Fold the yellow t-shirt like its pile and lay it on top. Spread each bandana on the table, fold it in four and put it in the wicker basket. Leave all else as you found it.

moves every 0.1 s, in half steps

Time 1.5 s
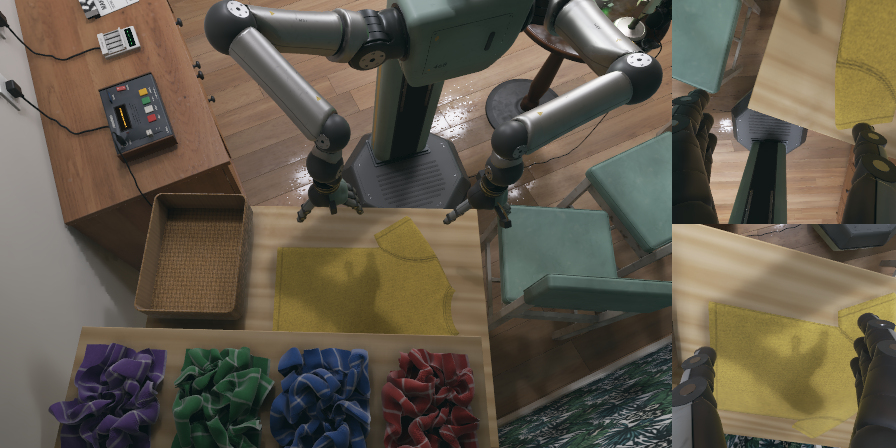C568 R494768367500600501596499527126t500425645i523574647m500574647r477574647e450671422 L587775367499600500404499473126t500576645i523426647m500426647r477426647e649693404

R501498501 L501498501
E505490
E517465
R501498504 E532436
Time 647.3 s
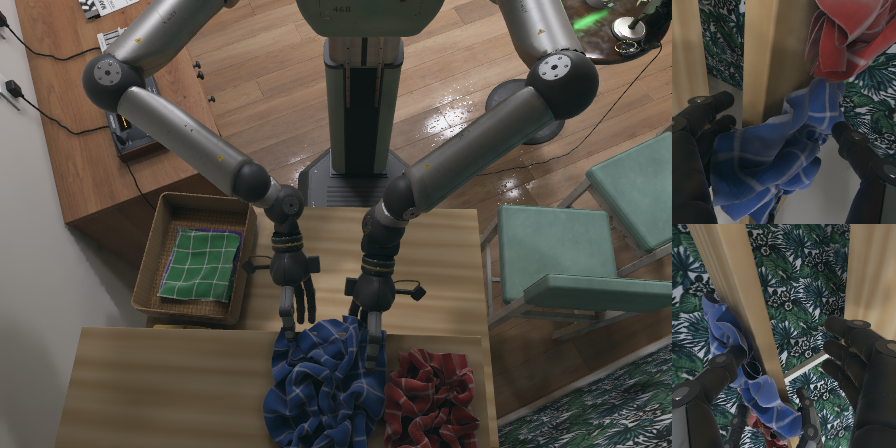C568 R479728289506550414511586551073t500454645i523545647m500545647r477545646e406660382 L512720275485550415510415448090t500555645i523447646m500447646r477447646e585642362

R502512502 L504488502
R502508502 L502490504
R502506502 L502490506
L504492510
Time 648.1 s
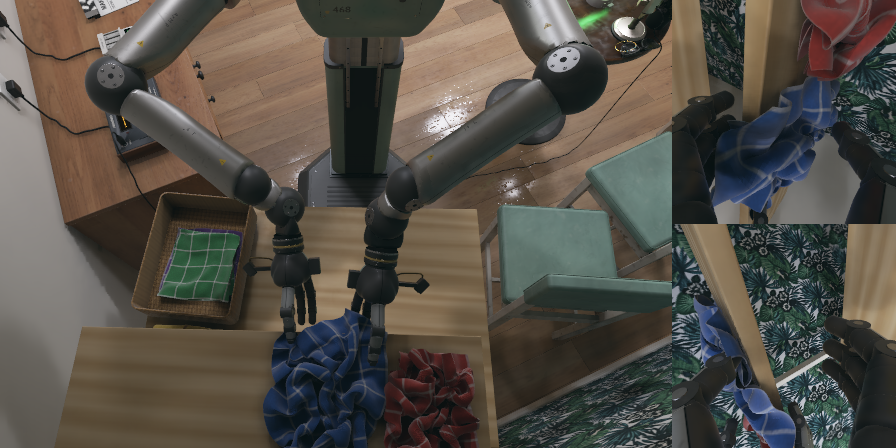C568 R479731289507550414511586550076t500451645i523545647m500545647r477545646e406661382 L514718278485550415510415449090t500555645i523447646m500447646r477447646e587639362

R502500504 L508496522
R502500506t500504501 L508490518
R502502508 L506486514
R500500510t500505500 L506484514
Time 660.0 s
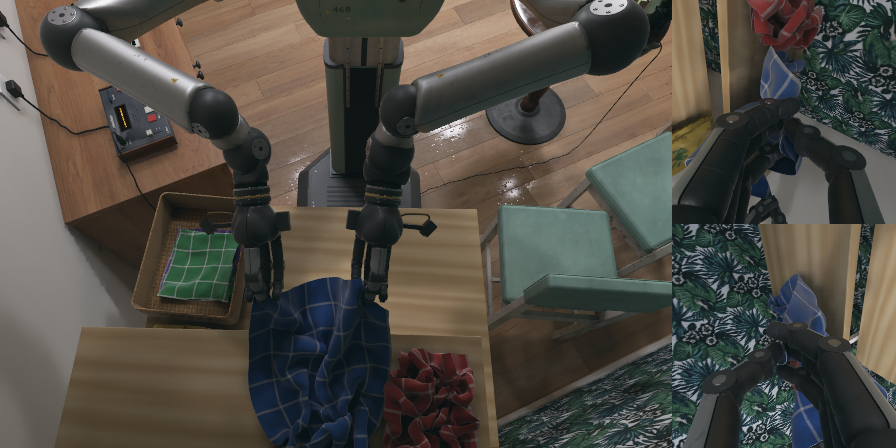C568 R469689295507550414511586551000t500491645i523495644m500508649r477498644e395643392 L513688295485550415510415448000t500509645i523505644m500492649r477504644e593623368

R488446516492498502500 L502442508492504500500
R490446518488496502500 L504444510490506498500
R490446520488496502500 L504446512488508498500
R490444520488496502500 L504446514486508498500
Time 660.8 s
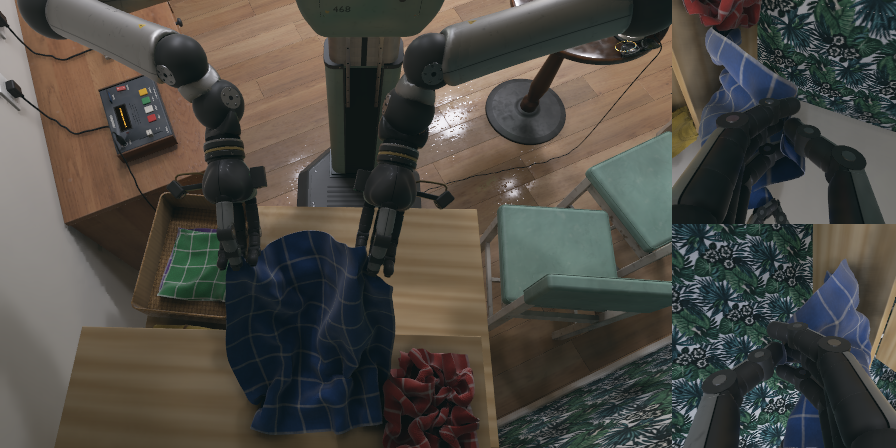C568 R463665302512534407505593535000t500491645i523495644m500508649r477498644e386639405 L514663300476535409503407464000t500509645i523505644m500492649r477504644e603613375

R488446526488496502500 L508446522486508498500
R488446526488496502500 L508446526486508498500
R490446526486494502500 L510446526486508500500
R492448528486494502500 L512448528486508500500
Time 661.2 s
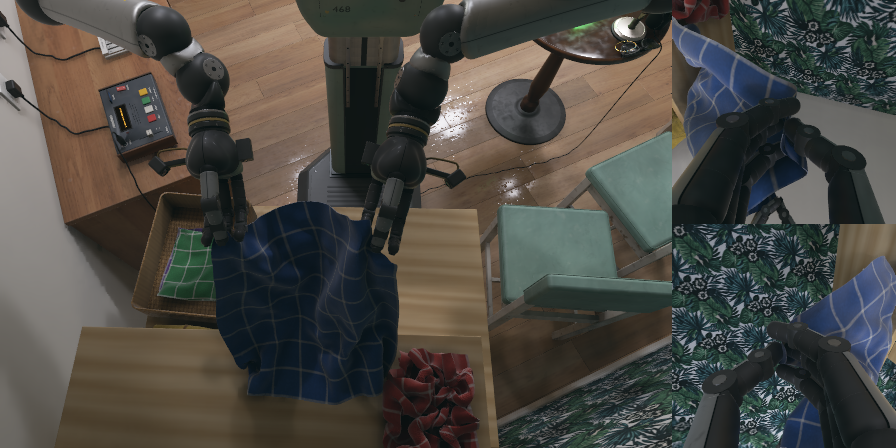C568 R460653308515525404502597526000t500491645i523495644m500508649r477498644e382640413 L516652305471525408501404474000t500509645i523505644m500492649r477504644e609609380

R490448530486496502500 L512448530486510498500
R490450530488496502500 L512450530486510498500
R490452528488494502500 L514452530488508500500e534492526
R492458526488494502500 L512456528490506500500e528490526
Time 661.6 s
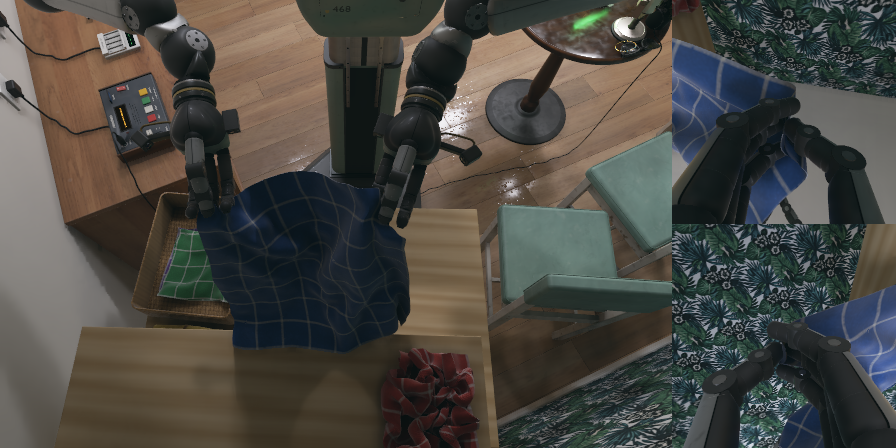C568 R458642313518517403500599517000t500491645i523495644m500508649r477498644e378641421 L518640311465516408498401484000t500509645i523505644m500492649r477504644e617607386

R492462524490496502500 L510462526490506498500
R494468520492498502500 L510468522492506498500
R496472518494498500500 L510474516492504500500
R498480514494498500500 L508480514494504500500
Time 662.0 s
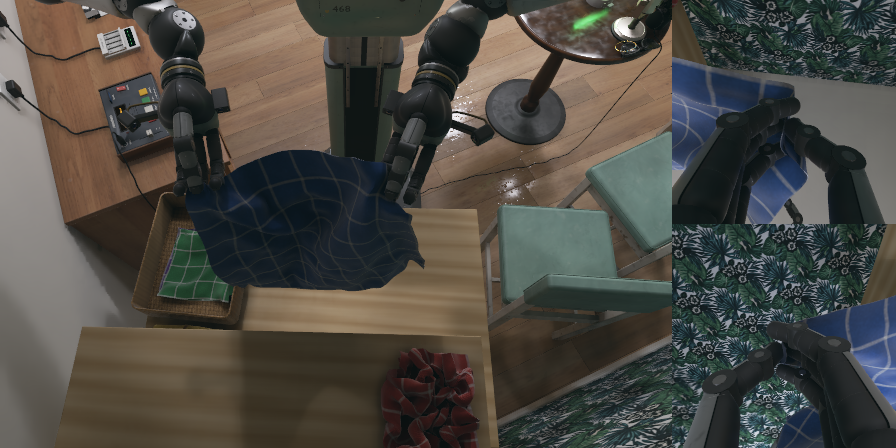C568 R456636317520511403498599511000t500491645i523495644m500508649r477498644e376642426 L520634315461511408497401489000t500509645i523505644m500492649r477504644e623606390

R498486510 L506484512496504500500
R500492508498498500500
L502496506
hold
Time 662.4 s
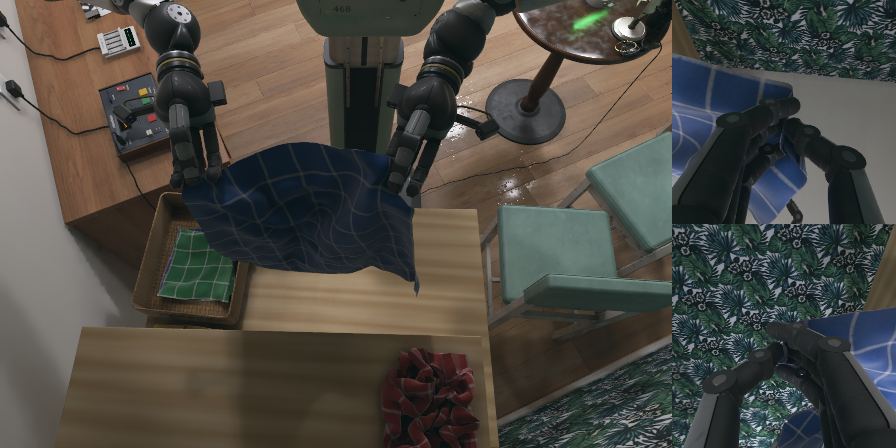C568 R455633319521509403498600509000t500491645i523495644m500508649r477498644e375642429 L520631317460509409496400492000t500509645i523505644m500492649r477504644e625607391

hold
hold
hold
L504498504
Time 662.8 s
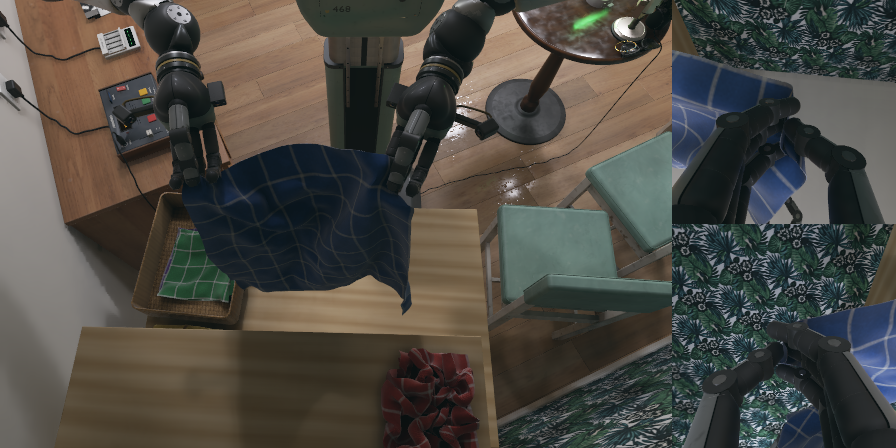C568 R455634319521509403498600509000t500491645i523495644m500508649r477498644e375642429 L520631317460509409496400492000t500509645i523505644m500492649r477504644e625607391

hold
hold
hold
hold
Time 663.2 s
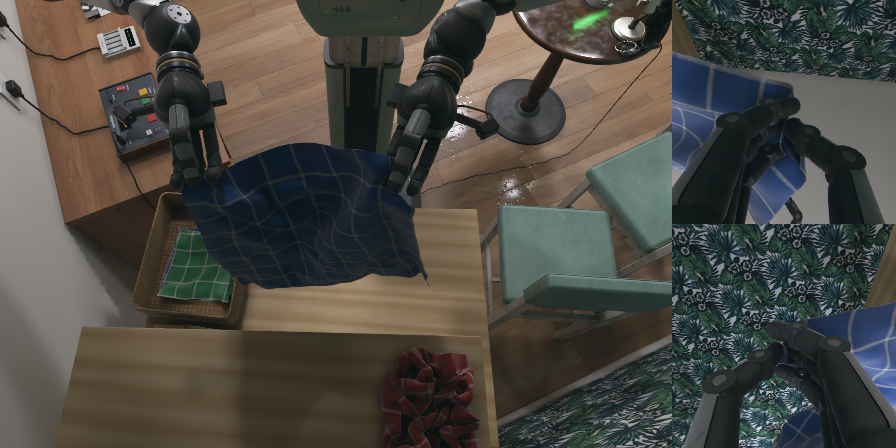C568 R455634319521509403498600509000t500491645i523495644m500508649r477498644e375642429 L521631317460509409496400492000t500509645i523505644m500492649r477504644e625607391

hold
hold
hold
hold
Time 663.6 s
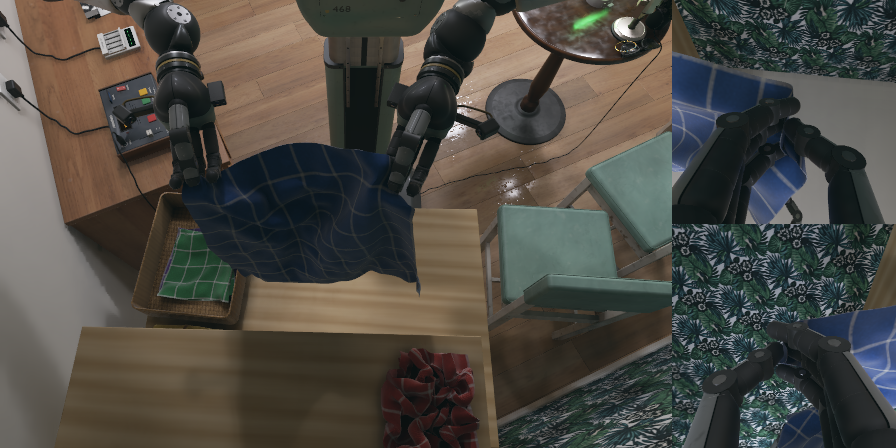C568 R455634319521509403499600509000t500491645i523495644m500508649r477498644e375642429 L521631317460509409496400492000t500509645i523505644m500492649r477504644e625607391

hold
hold
hold
hold
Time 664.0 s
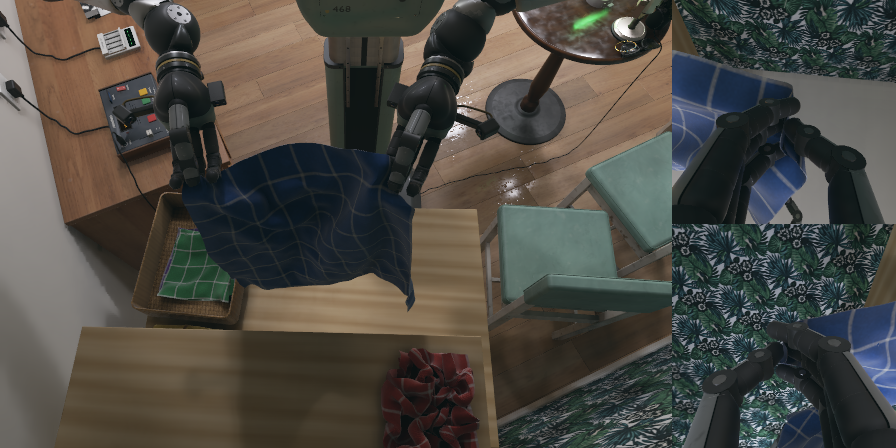C568 R455634319521509403499600509000t500491645i523495644m500508649r477498644e375642429 L521631317460509409496400492000t500509645i523505644m500492649r477504644e625607391

hold
hold
hold
hold
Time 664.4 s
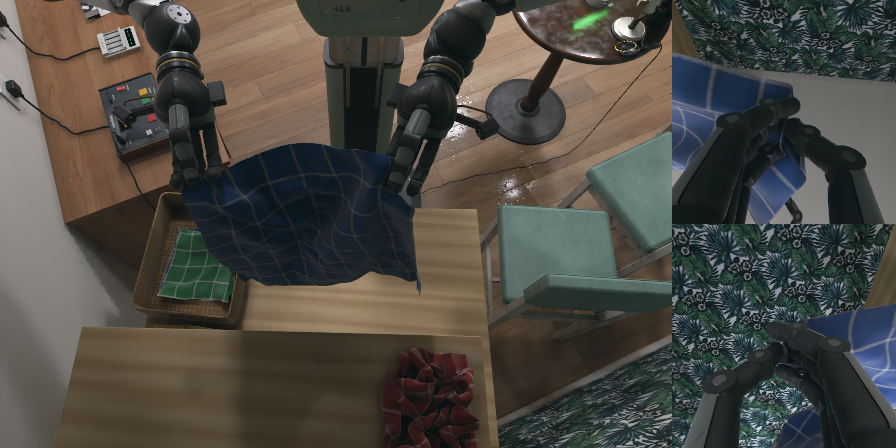C568 R455634319521509403499600509000t500491645i523495644m500508649r477498644e375642429 L521631317460509409496400492000t500509645i523505644m500492649r477504644e625607391

hold
hold
hold
hold
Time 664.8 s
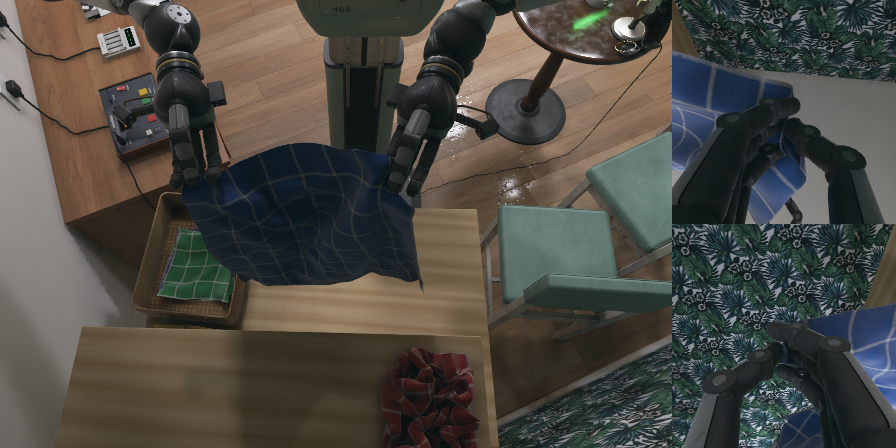C568 R455634319521509403499600509000t500491645i523495644m500508649r477498644e375642429 L521631317460509409496400492000t500509645i523505644m500492649r477504644e625607391

hold
hold
hold
hold
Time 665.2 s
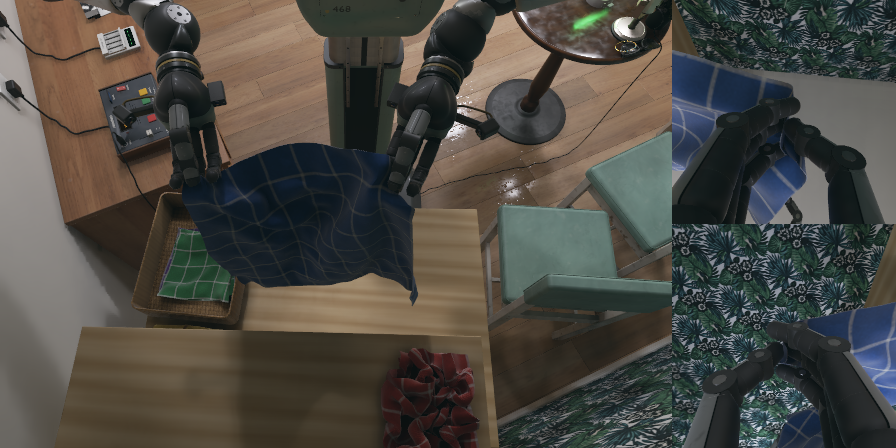C568 R455634319521509403499600509000t500491645i523495644m500508649r477498644e375642429 L521631317460509409496400492000t500509645i523505644m500492649r477504644e625607391

hold
hold
hold
hold
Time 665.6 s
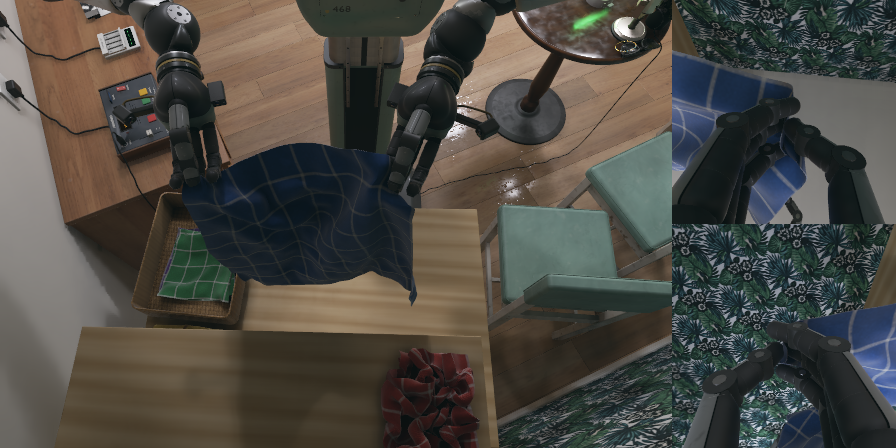C568 R455634319521509403499600509000t500491645i523495644m500508649r477498644e375642429 L521631317460509409496400492000t500509645i523505644m500492649r477504644e625607391

hold
R506500502 L508500504
R508504502502500502500 L514504502500498500500
R512508500 L518506502502498500500
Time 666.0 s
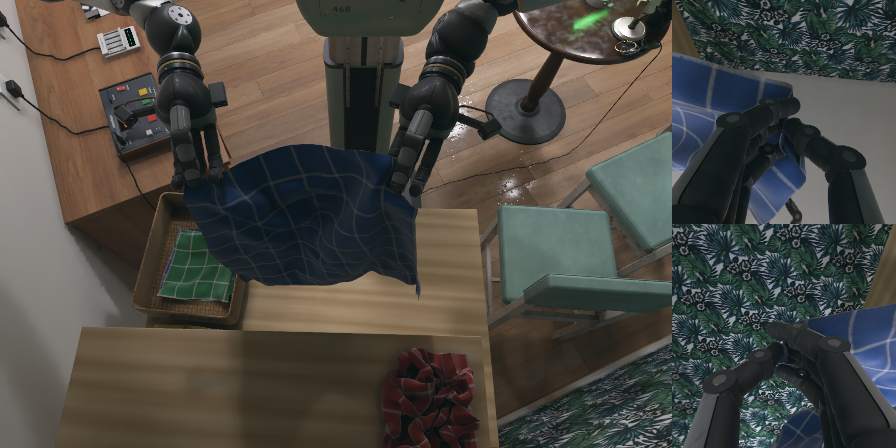C568 R455634319521509403498600509000t500491645i523495644m500508649r477498644e376642428 L521632317460509409496400492000t500509645i523505644m500492649r477504644e626607392

R516508500 L520508502
R518512500502500500500 L522510502502498500500
R518514500504500500500 L526512500502498498500
R518518498504500502500 L530514500504498498500
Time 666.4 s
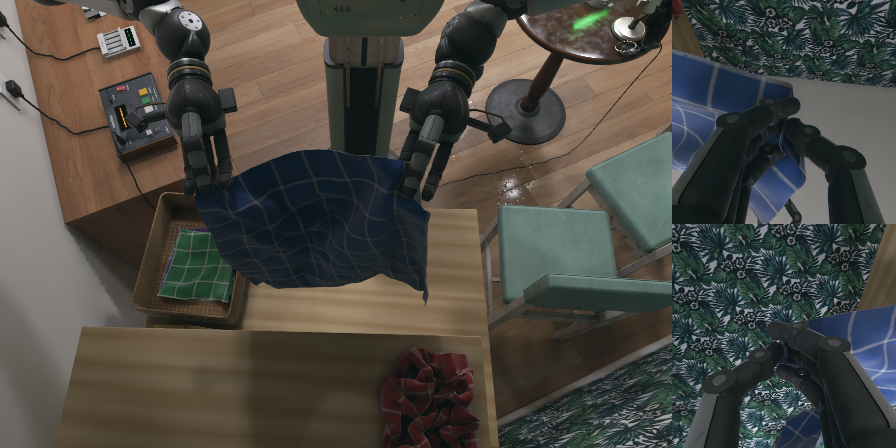C568 R459637318521511403498599511000t500491645i523495644m500508649r477498644e377641425 L526635316461511408496401490000t500509645i523505644m500492649r477504644e629610393

R522520498504500502500e510490478 L532516500504498500500e524514514
R524522496504500502500e510488478 L534518498504498500500
R524524496504500502500 L538520498504498498500
R524528496506500502500 L540524496504498498500
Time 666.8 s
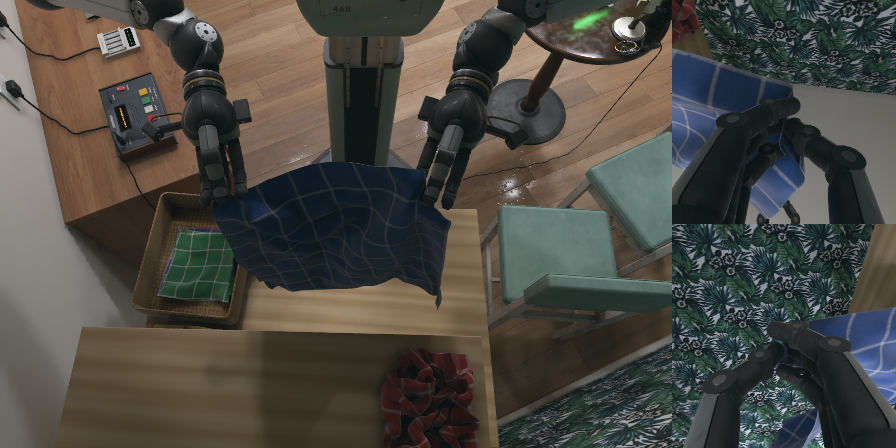C568 R463642316521514403497599514000t500491645i523495644m500508649r477498644e379640420 L533638315463514408495401487000t500509645i523505644m500492649r477504644e635613396

R526530494506500500500 L540528496506496498500
R526532492506500500500 L540528494506496498500
R524534494506498502500 L540530494506496498500
R520534494506500502500 L540532494506496498500
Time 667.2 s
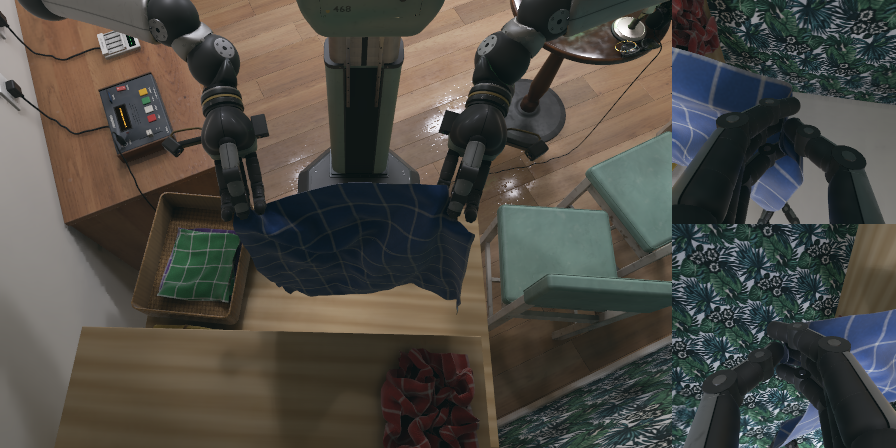C568 R469651314522519404496598519000t500491645i523495644m500508649r477498644e381639414 L543646313466519408494402482000t500509645i523505644m500492650r477504644e641619399

R520534492506500502500 L536532494504498498500
R518534492506498502500 L532532494504498498500
R514536492506500502500 L530534492506496498500
R512536492506500502500 L528534492506496498500e508512506
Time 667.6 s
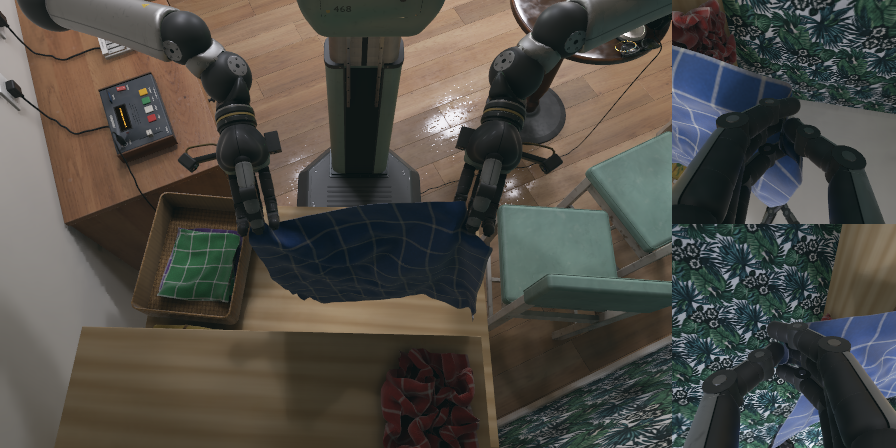C568 R472659312522524405494597524000t500491645i523495644m500508649r477498644e384640408 L550654310468523408493403478000t500509645i523505644m500492650r477504644e646625402

R508536492508500502500 L524534492506496498500
R504534492508500502500 L520532492506496498500
R504536492506498502500 L516536492506496498500
R502536490506500500500e504510494 L514538492506498498500
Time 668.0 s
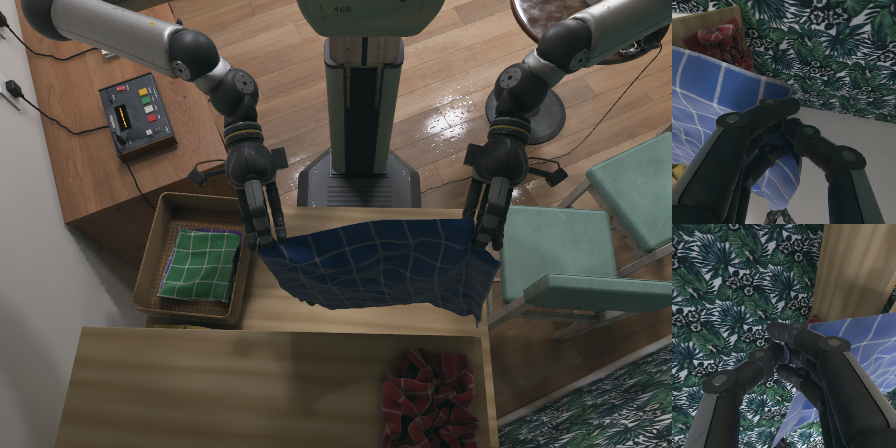C568 R474667309522530407493595529000t500492645i523495644m500508649r477498644e385643405 L555662308471528408492404473000t500509645i523505644m500492650r477504644e647628402

R498536490506500500500e504504490 L510538492506498498500
R500536490506500502500 L508538490506498498500
R498538488506500502500 L508540490506500498500
R498538488506500502500 L508538490506500498500
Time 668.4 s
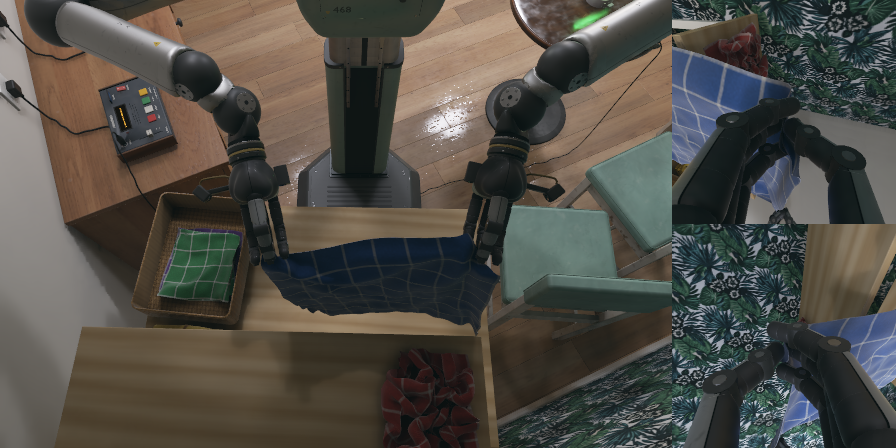C568 R474676306521534409492594534000t500492645i523495644m500508649r477498644e386644404 L557671305473533409491405469000t500509645i523505644m500492650r477504644e647631401

R498538490506500502500 L508542488508500498500
R498538490506500502500 L506542488508500498500e494508486
R498538488506500502500 L506544488506500498500e492508484
R496536488506500500500 L504540486506500498500e492510484
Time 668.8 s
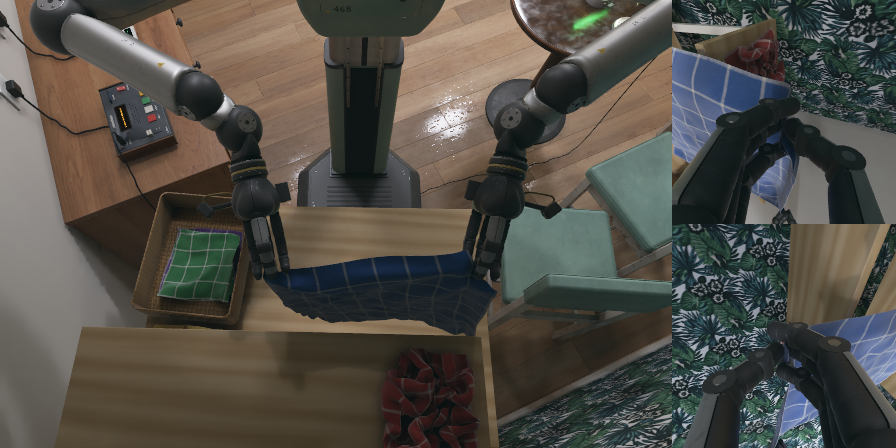C568 R473685303521539410491592538000t500492645i523495644m500508649r477498644e387647402 L558681302473538411489407464000t500509645i523505644m500492650r477504644e646633398

R494536488506500500500 L504540486506500498500e490512482
R494532488504500502500 L504536488506500498500e490508484
R494528490504500502500 L502536490e490508484
R494526492504500502500 L502532492504500500500e490508484
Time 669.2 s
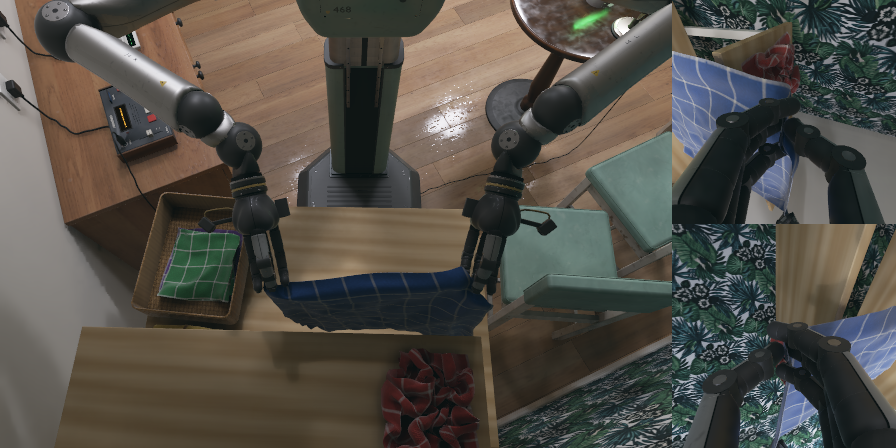C568 R472693300520543412490590542000t500492645i523495644m500508649r477497644e388649400 L559690298474542413488409460000t500509645i523505644m500492650r477504644e644636395

R494524494504500502500 L502530492504500500500e492510486
R494520494504500500500 L502526492504500498500
R496520494 L502522492504500498500
R496518496502500500500 L502520494
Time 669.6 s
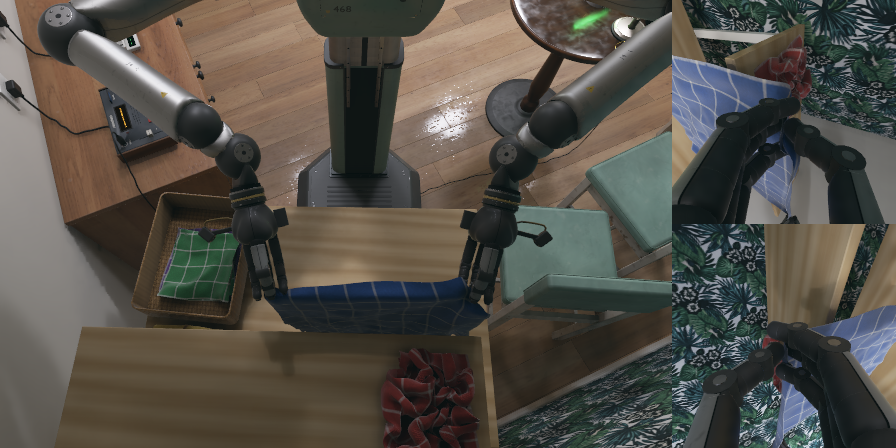C568 R471699298520545413490589544000t500492645i523495644m500508649r477497644e388651400 L559696295474545415487411457000t500509645i523505644m500492650r477504644e643637393

R494514496 L500518496502500500500
R496508498502500500500 L500512498502500500500
R496506500 L500508500502500500500
R498502500 L500504502
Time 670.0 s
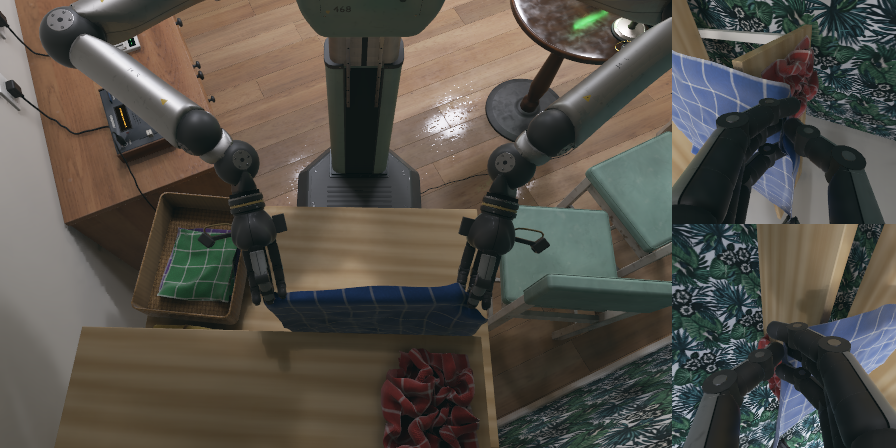C568 R470702297520547414490588546000t500492645i523495644m500508649r477497644e389652399 L559700294474547415487412455000t500509645i523505644m500492650r477504644e642638391

R500500502500500502500 L500500502
hold
hold
hold
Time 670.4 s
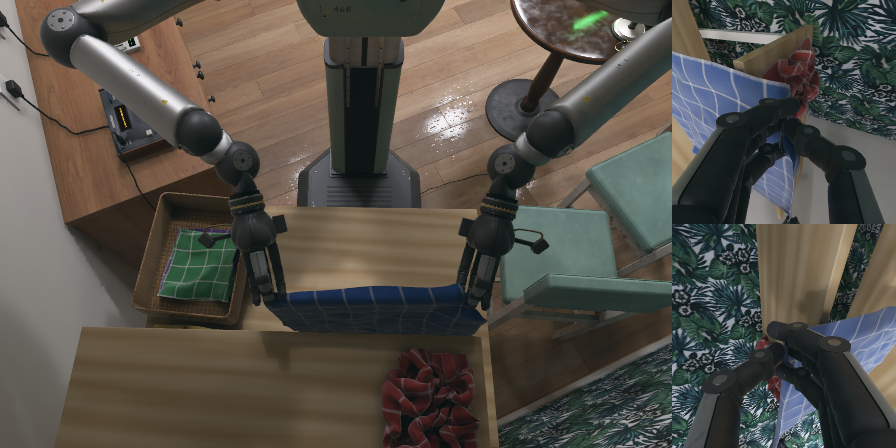C568 R470702297520547414489588546000t500492645i523495644m500508649r477497644e389652399 L559700294474547415487412455000t500509645i523505644m500492650r477504644e642638391

hold
R498498502
L498498502
R498498502
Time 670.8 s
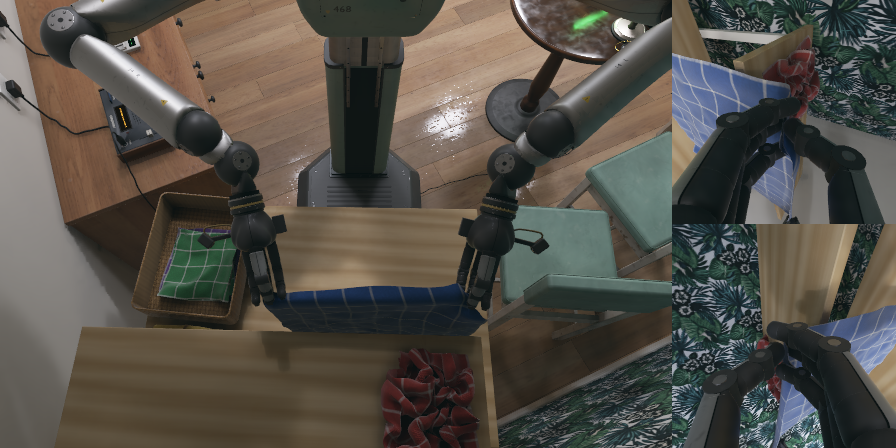C568 R470702297520547414489588546000t500492645i523495644m500508649r477497644e389652399 L559700294474547415487412455000t500509645i523505644m500492650r477504644e642638391

L500498502
hold
hold
hold
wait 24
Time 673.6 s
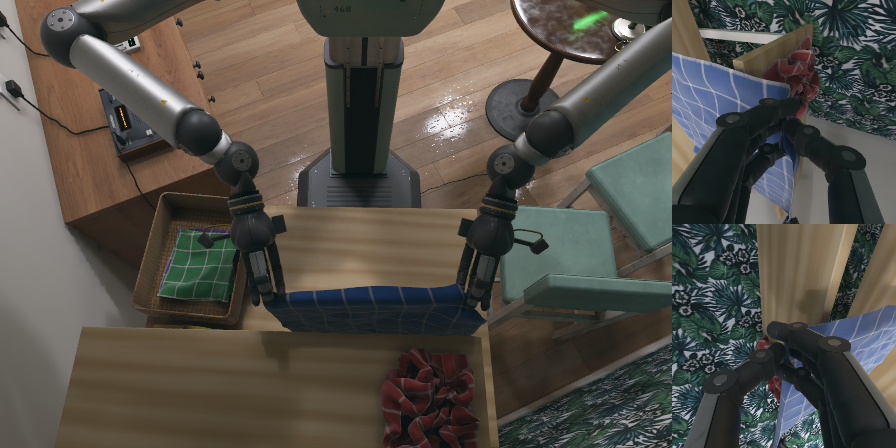C568 R470702297520547414489588546000t500493644i523495644m500509650r477497644e389652399 L559700294475547415487412455000t500509645i523505644m500492650r477504644e642638391

R500502500 L500506500
R498506498 L498514498500498500500
R498512496502502500500 L498522496
R500516494502504500500 L496524494502498500500
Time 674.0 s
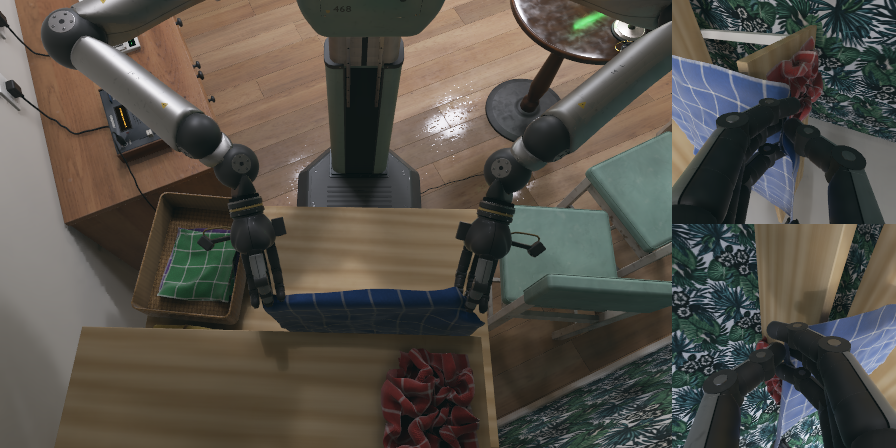C568 R469704296519548414489588546000t500493644i523495644m500509650r477497644e389652399 L558703293475547415487412455000t500509645i523505644m500492650r477504644e641640390

R500520494 L496532494502496498500
R498522494500504500500 L496536494
R498526494502506500500 L496540494500496500500
R500530494502506500500 L496542494502494500500e476514474
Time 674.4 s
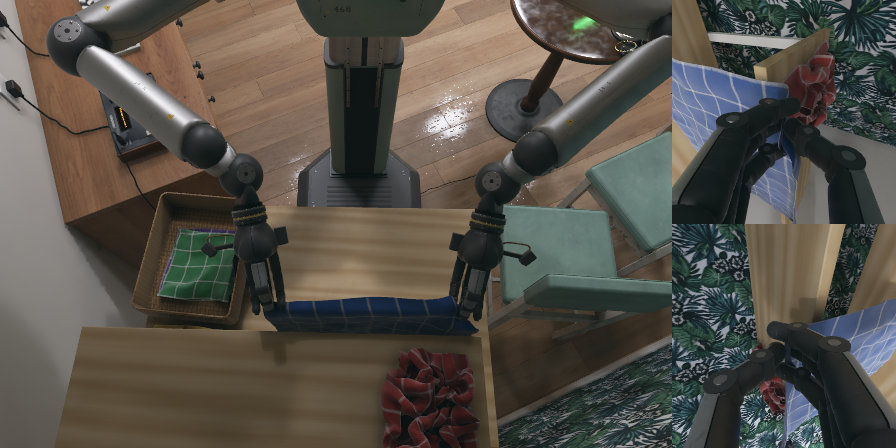C568 R469708294517548414491588547000t500493644i523495644m500509650r477497644e391655396 L558710291478548415487412454000t500509645i523505644m500492650r477504644e637643386

R500532494502506500500 L498546496502494500500
R500536496502506500500 L496546498502494500500
R500538502502504500500 L498548502
R500536504502502500500 L498542506502498500500
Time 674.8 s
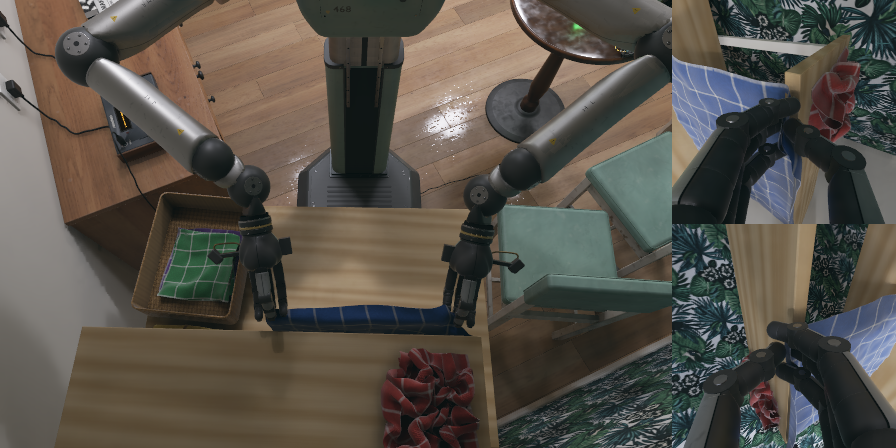C568 R469716293513550414493587549000t500493644i523495644m500509650r477497644e393658394 L557721290481550415490413451000t500509645i523505644m500492650r477504644e633648382

R500538510502502502500 L502540510504498498500
R500538514502500502500e506510494 L500536514t500489495
R500536524504500500500e504508498 L500534524502500500500
R500532532504500500500 L500534534504500500500e510530506
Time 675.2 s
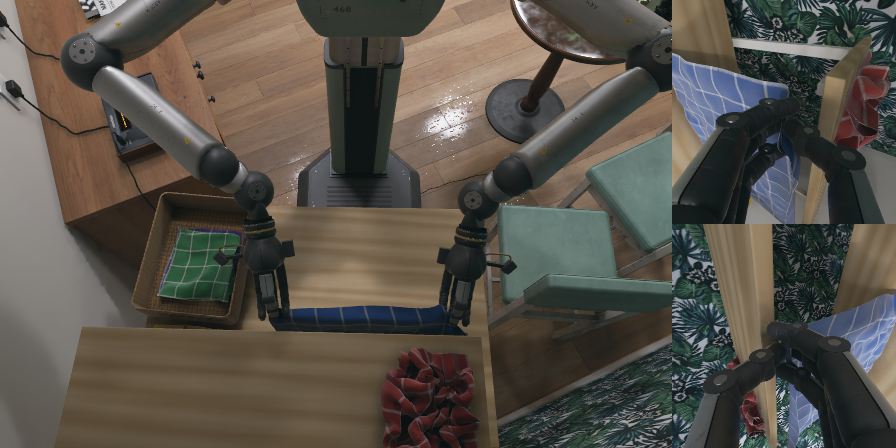C568 R469726296512552416492585552000t500493644i523495644m500509650r477497644e394660394 L557731293483552416489415449000t500509645i523505644m500492650r477504644e632652381

R500530540504500500500 L503530542504500500500e514530512
R503530544504500500500 L503530546504500498500
R503532544504500502500 L501532544504500498500
R501536542506500502500 L501534542506500500500
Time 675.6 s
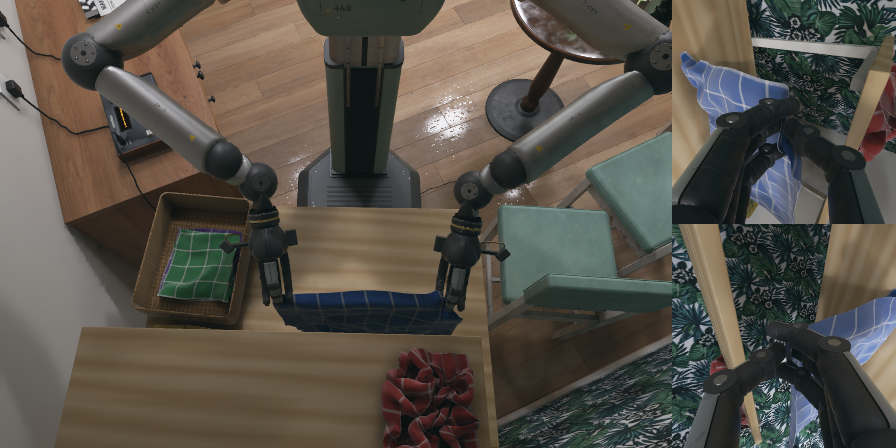C568 R469733305512555417492584554000t500493644i523495644m500509650r477497644e392663396 L557738302483555418489416446000t500508645i523505644m500492650r477504644e635657383

R500536540506500500500 L501538542506500500500e512530512
R501536542506500500500 L501536542504500500500e508536512
R501536542 L503538544504500498500e508528510
R503538544504500502500 L503536546506500498500e500520504
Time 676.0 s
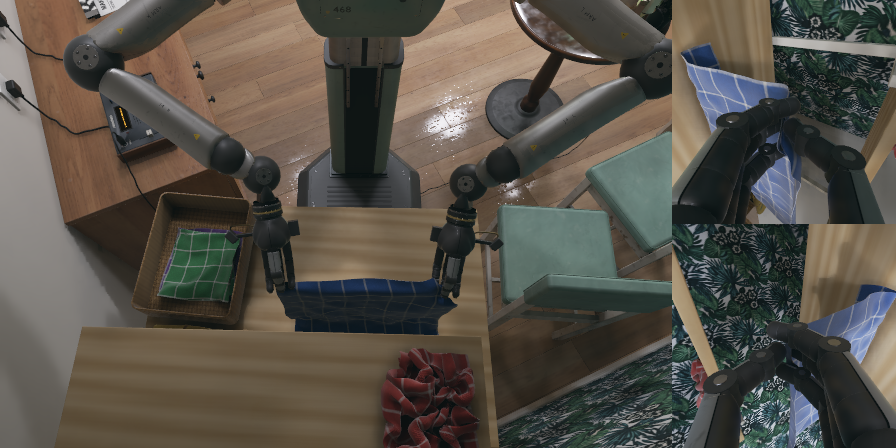C568 R469741312512558420492581558000t500493644i523495644m500509650r477497644e391666398 L557746310483558420488418443000t500508645i523505644m500492650r477504644e637663385

R501538542506500502500 L503538546506500500500e502526508
R503538542506500500500 L501540544506500500500e506536514
R503538542506500500500 L501542544e504534512
R501538542506500502500 L503538544504500498500e500528508
